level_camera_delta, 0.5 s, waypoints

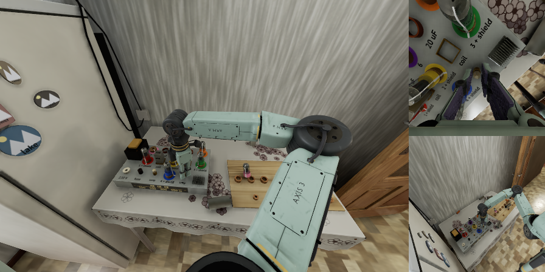R -88 478 365, 0 100 0, 51 0 -86, 19. Base. Head 20 38. Camera 566, 0 62 79, 100 0 0

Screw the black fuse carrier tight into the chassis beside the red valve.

R499488500500500500502 B500500500
